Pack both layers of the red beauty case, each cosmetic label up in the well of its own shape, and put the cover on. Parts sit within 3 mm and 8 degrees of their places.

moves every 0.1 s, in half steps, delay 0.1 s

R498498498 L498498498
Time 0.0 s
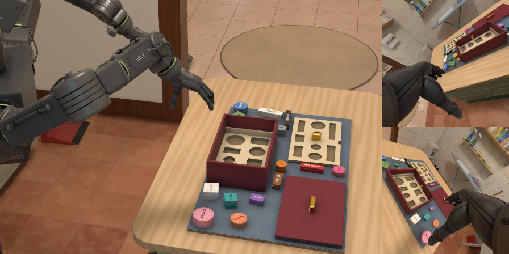C533 R497714604500600500599500514081t513490603i518589604m503590605r489590602l476588586e441665531 L458728696500600500401500485080t513510603i518411604m503410605r489410602l476412586e370675731

R496500489
R494500476500502500500
R492500449500504500500
R489498420500508500500 L496498497
R485498389500510500500e460518415
R482498364500512500500e446526400
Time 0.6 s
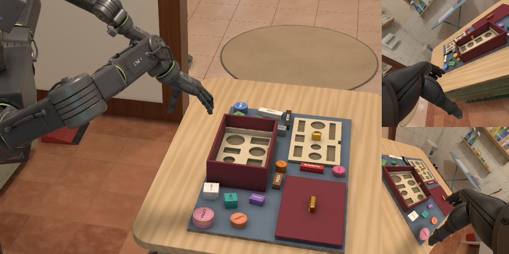C533 R496715597500600500599500512081t513490603i518589604m503590605r489590602l476588586e439666525 L458728696500600500401500486080t513510603i518411604m503410605r489410602l476412586e370675731

R480498351500512500500e435536394
R479500345500514500500e431548395
R479500345500514502500e427556402
R479500345500514502500
R477500347498514502500
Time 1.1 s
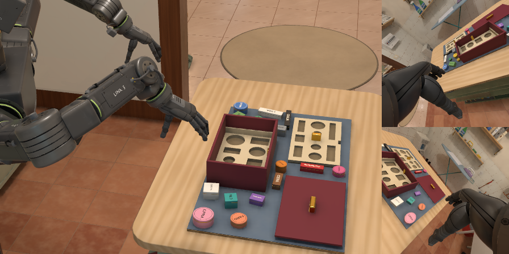C533 R492714566501600501600499503081t513490603i518589604m503590605r489590602l476588586e425675502 L458728696500600500401500486080t513510603i518411604m503410605r489410602l476412586e370676731

R477498347498514500500
R479498355498514500500
R483500368498512502500e443562458
R486502395498510502500e454542473
R490506427498508502500
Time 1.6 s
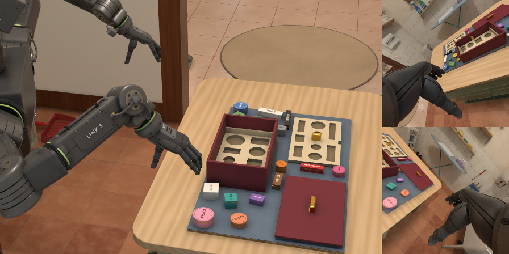C533 R488715535501600501600499493081t513490603i518589604m503590605r489590602l476588586e410691487 L458728696500600500401500486080t513510603i518411604m503410605r489410602l476412586e370676731

R492514458
R496524481
R497532493
R498536500
R498534500
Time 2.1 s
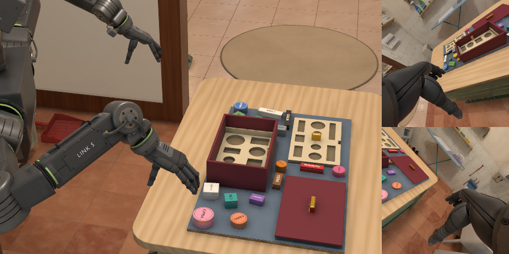C533 R487719525500600500599500490081t513490603i518589604m503590605r489590602l476588586e405698484 L458728696500600500401500485080t513510603i518411604m503410605r489410602l476412586e370675731

R498524500
R498514500
hold
hold
hold
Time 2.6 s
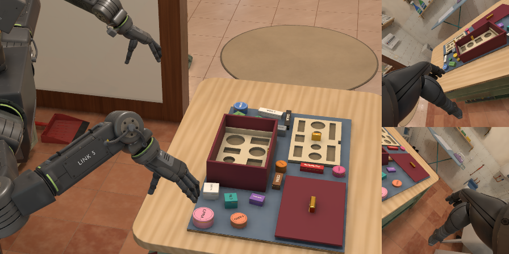C533 R487724525500600500599500490081t513490603i518589604m503590605r489590602l476588586e404700484 L458728696500600500401500486080t513510603i518411604m503410605r489410602l476412586e370675731

hold
hold
R496498501
hold
hold
R496498499
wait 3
L498498502
L500498510496498497500
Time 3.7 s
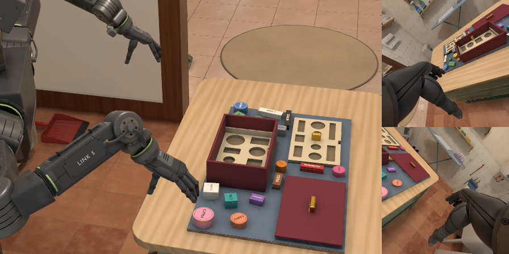C533 R487724525500600500599500490081t513490603i518589604m503590605r489590602l476588586e404700484 L458728696500600500401500486080t513510603i518411604m503410605r489410602l476412586e370675731

L504496523493494495500
L508494542487492491500e478536516
L513494558482488488500e473554521
L517500571474486485500e469574524
L520512577469484484500e473594525
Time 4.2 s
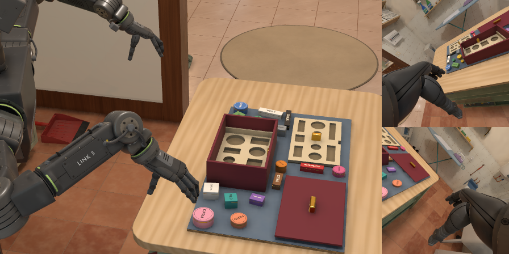C533 R487724525500600500599500490081t513490603i518589604m503590605r489590602l476588586e404700484 L461727705507599489402504479080t513510603i518411604m503410605r489410602l476412586e365685735

L525530578463486483500e483616523
L534550566458488486500e499632518
L545574541453494489500e522650510
L560594506451500492500e547658497
L584604455449512492500e581658481
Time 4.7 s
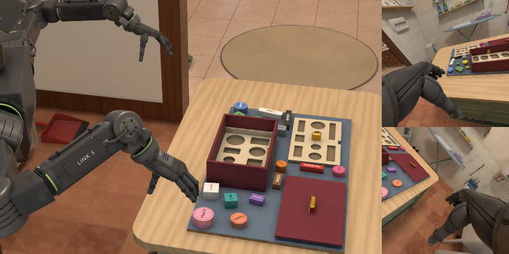C533 R487723525500600500599500490081t513490603i518589604m503590605r489590602l476588586e404700484 L469739716518589459405505470080t513510603i518411604m503410605r489410602l476412586e366714738

L605604398452524495500e618648462
L622592343458536496500e648626441
L631568289469548494500e673596420
L628542244479558492500e689560400
L611514212492564488500e694522381
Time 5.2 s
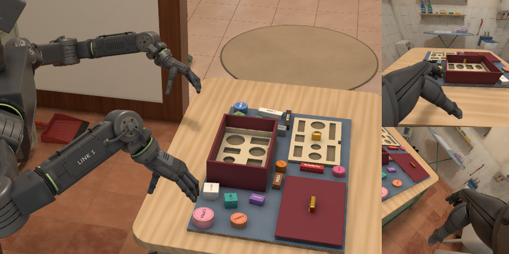C533 R487723525500600500599500490081t513490603i518589604m503590605r489590602l476588586e404700484 L492756688506573432400502493080t513510603i518411604m503410605r489410602l476412586e389737730

L586490195505568487500e689484366
L558470193520570483500e675448353
L529462208531568478500e654422347
L507458236540564473500e628402344
L490460272547558468500e599392346
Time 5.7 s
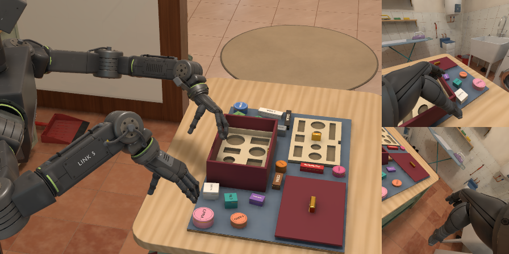C533 R487724524500600500599500490081t513490603i518589604m503590605r489590602l476588586e404700484 L507753619479582447413509548080t513510603i518411604m503410605r489410602l476412586e434729695

L482462309549552467500e569388355
L481466346550544465500e547390363
L483470378548536464500e528404377
L485474407543530468500e511418394
L489476433536524472500e501434413
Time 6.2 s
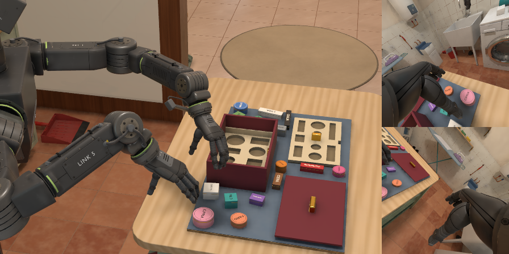C533 R487724524500600500599500490081t513490603i518589604m503590605r489590602l476588586e404700484 L505747588487598482434505575080t513510603i518411604m503410605r489410602l476412586e444711671

L493480454527518477500e500448429
L496484471520510483500
L497490485510506490500
hold
hold
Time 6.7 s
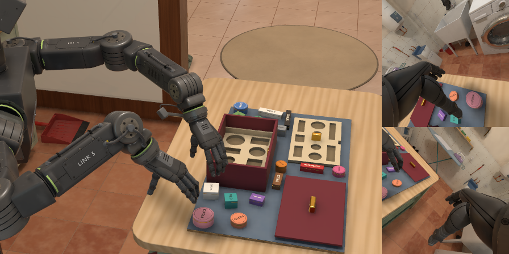C533 R487724524500600500599500490081t513490603i518589604m503590605r489590602l476588586e404700484 L504744580499600500443500582080t513510603i518411604m503410605r489410602l476412586e444700657

hold
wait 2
L493496503
L493496505
hold
hold
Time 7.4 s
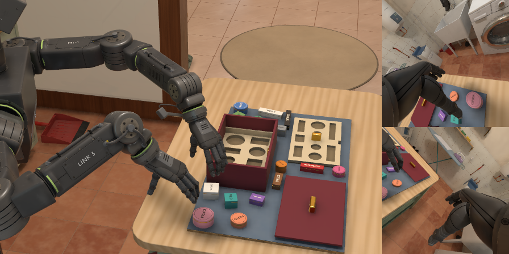C533 R487724524500600500599500490081t513490603i518589604m503590605r489590602l476588586e404700484 L504744580500600500443500582080t513510603i518411604m503410605r489410602l476412586e444700657

hold
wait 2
Li499500500m500510501r500506501l500501500
Li497500500m500537490r500528499l501515506
Li496500500m501549470r501552479l504541500
Li496500500m502537462r502547457l506552479
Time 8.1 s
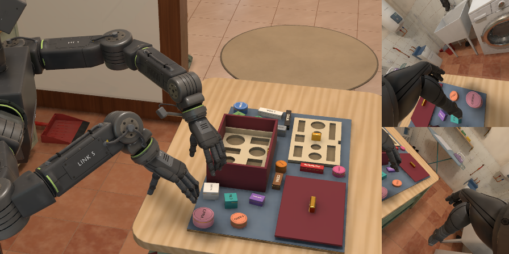C533 R487724524500600500599500490081t513490603i518589604m503590605r489590602l476588586e404700484 L504744580500600500443500582069t513510603i515411604m504447595r491441599l478431592e444700658

Lm501516471r500526460l504537462
Lm501504487l501514466
Lm500502494l500500482
Lm500501496r501500498l500499494
L496502501503500496500t500495501i500505501m500500497r501499496l501500498
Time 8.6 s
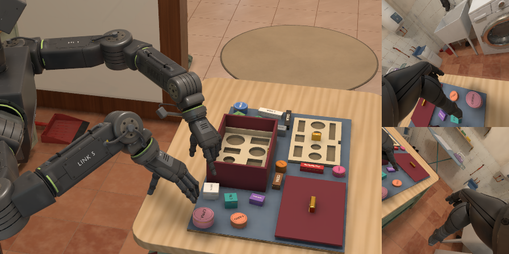C533 R487724524500600500599500490081t513490603i518589604m503590605r489590602l476588586e404700484 L504744580500600500443500582060t513511603i513412604m505464564r491467559l482467551e444700658

L496512501505500493500
L494526501511500486500t500495501i500505501e500514500
L494548501517500477500t500494501i500501500e502526498
L494570501518500473500t500479502i500515501m500500498r500500498l500499498e504548499
Re502496500 L494592499514500478500t500498500i500497498m501500500r499500500l500499500e502576498
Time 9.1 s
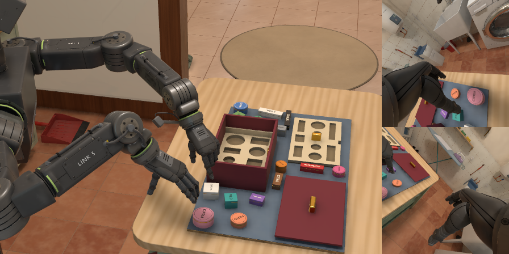C533 R487724524500600500599500490081t513490603i518589604m503590605r489590602l476588586e404700484 L504752580511599509443499582041t513499605i513426608m505463562r492466555l482467550e444703658

L496606499507500487500t500487500i500507500m500500499r500500499l500500499e500594492
L496614501t500509498i500485497m500500501r500500501l500500501e496588489
L498610502501500496500t500499500i500494499e491586486
L495596503t500510499i500488497l500500501e488576488
L496576501e489560486
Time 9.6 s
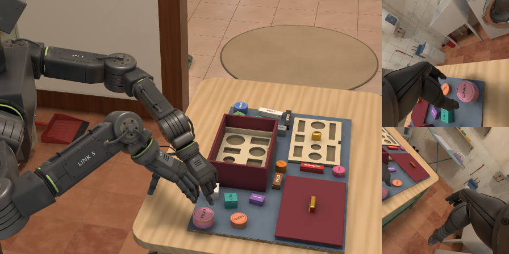C533 R487724524500600500599500490081t513490603i518589604m503590605r489590602l476588586e404700484 L504773580517598512443500582039t513497605i513425607m505463562r492466556l482467550e444718657

L495554503i500494498
L498532502i500496498
L498514502i500496498
Li500496498
Li500496498
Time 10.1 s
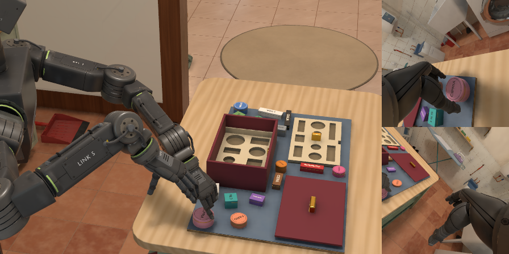C533 R487724524500600500599500490081t513490603i518589604m503590605r489590602l476588586e404700484 L504782580517598512443500582047t513503604i513422607m505463562r492466556l482467550e442727655

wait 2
L496512501
L496526501
L496532501
L498524502
L498514502
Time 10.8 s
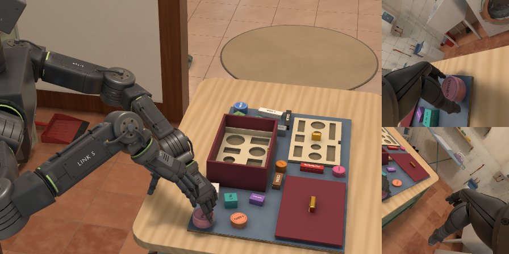C533 R487724524500600500599500490081t513490603i518589604m503590605r489590602l476588586e404700484 L504787580517598512443500582047t513503604i513422607m505463562r492466556l482467550e441729654

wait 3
Lt500497500i500495498
Lt500495500i500497498
Lt500495500i500497498
Lt500495500
Lt500496500i500497498
Lt500496500i500497498
Lt500496500i500492498
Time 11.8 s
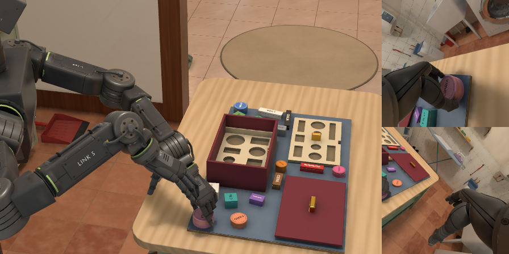C533 R487724524500600500599500490081t513490603i518589604m503590605r489590602l476588586e404700484 L504788580518598512443500582039t513495605i513423607m505463562r492466556l482467550e441730654

Lt500496500
Lt500496500
hold
Lt500497500
Lt500497500
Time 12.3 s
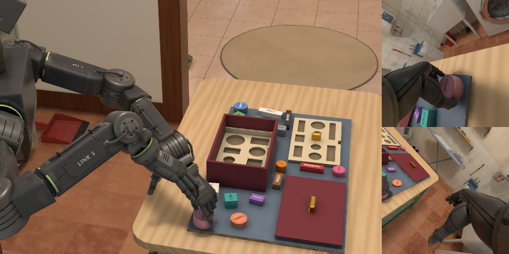C533 R487724524500600500599500490081t513490603i518589604m503590605r489590602l476588586e404700484 L504788580518598512443500582038t513491605i513416605m505463562r492466556l482467550e441730654

hold
Lt500498500
hold
Lt500498500
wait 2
Lt500498500
Lt500499500i500503501r500500499
Lt500494500i500508502m500500498r500500498l500500498
Lt500491499i500511502m500500497r500500497l501500498
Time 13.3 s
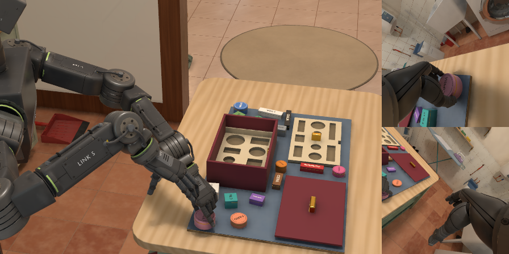C533 R487724524500600500599500490081t513490603i518589604m503590605r489590602l476588586e404700484 L504788580517598512443500582034t513487605i513418606m505463562r492466555l482467550e441730654

L498496502
L498486502t500491498i500508501m500500497r500500498l501500498
L497470504500498500500t501490498r500500498
L501444515500494500500i500508501m500500497r500500498l500500498
L504418531500488500500i500509501r500500498l500500498
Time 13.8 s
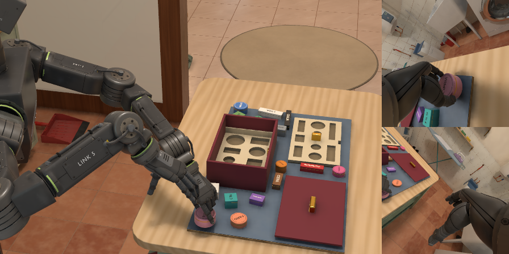C533 R487724524500600500599500490081t513490603i518589604m503590605r489590602l476588586e404700484 L504784580517598512442500581030t513485604i513421606m505463557r492466551l483467547e442728655

L514396562500476500500i500510501m500500497r500500498e514440554
L523388592500466498500
L533400621500454498500t500490499m500500498r500500498l500499498
L540420638501446496500
L542448649503442496500
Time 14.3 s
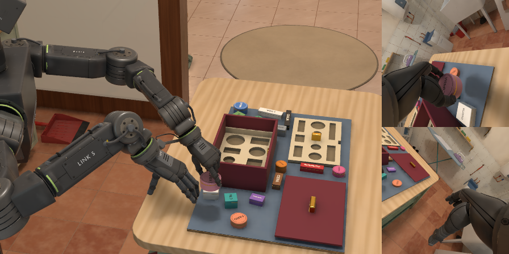C533 R487724524500600500599500490081t513490603i518589604m503590605r489590602l476588586e404700484 L510763600515598516423501563030t513485604i512422606m505463554r492466549l482466544e444716671

L544472651503440496500m500499499r500499499l500499499e492478564
L544488651503440496500e489484557
L543496653503440496500e491488547
L543498653505440497500
L543498653504440499500r499499499
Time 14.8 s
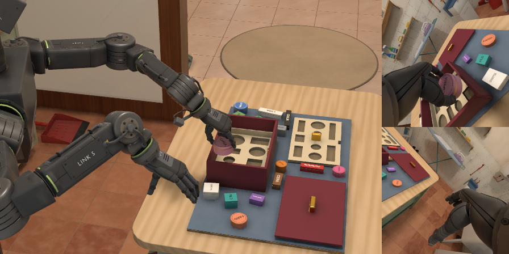C533 R487724524500600500599500490081t513490603i518589604m503590605r489590602l476588586e404700484 L519760632508597523403503524031t513485605i512422606m505462553r492465548l482465543e441713684

L543498653504440499500
L542500651505440497500
L539502642505444497500
L534506627505450497500
L526520597504462499500e506508479
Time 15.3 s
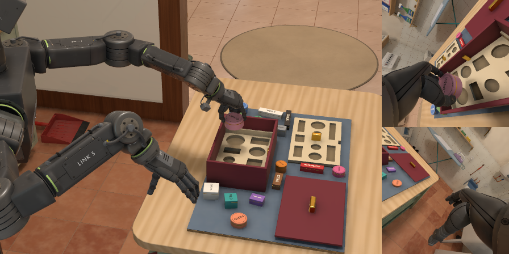C533 R487724524500600500599500490081t513490603i518589604m503590605r489590602l476588586e404700484 L528760663499596527402503482031t513485605i512422606m505462553r491465547l482465543e440714687

Re504504501 L516536566504474499500e507512477
L507556536
L501572515
L497576506
L496570501
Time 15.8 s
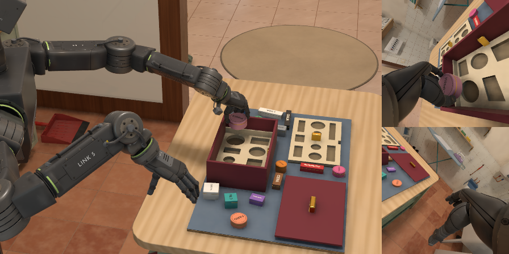C533 R487724524500600500599500490081t513490603i518589604m503590605r489590602l476588586e404701484 L531770672495596528404504471031t513485605i512422606m505462553r491465547l482465543e441717684

L496552501
L496534501
L498516502
hold
hold
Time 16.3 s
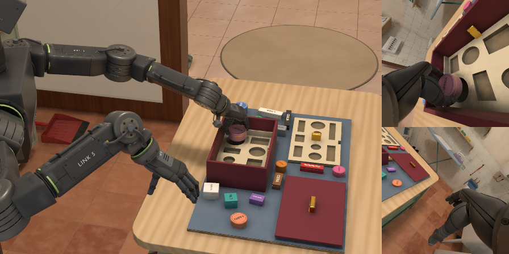C533 R487724524500600500599500490081t513490603i518589604m503590605r489590602l476588586e404701484 L531780672496596528404504471031t513485605i512422606m505462553r491465547l482465543e441723681

hold
L494502501
L490504498
L488506498
L488506498498500502500
L490510498
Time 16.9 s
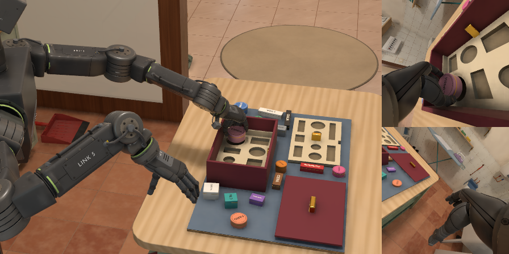C533 R487724524500600500599500490081t513490603i518589604m503590605r489590602l476588586e404701484 L530781671496596528404504471031t513485605i512422606m505462553r491465547l482465543e440723682

L494510501
L496508499
L496504497
L496500499494500501500
L495500503489500502500
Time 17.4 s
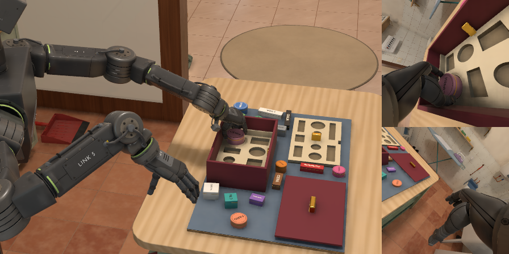C533 R487724524500600500599500490081t513490603i518589604m503590605r489590602l476588586e404701484 L529783671495596527404503471031t513485605i512422606m505462553r491465547l482465543e440724682

L497500507487498502500
L498502508487500502500
L499506506
L497508504
hold
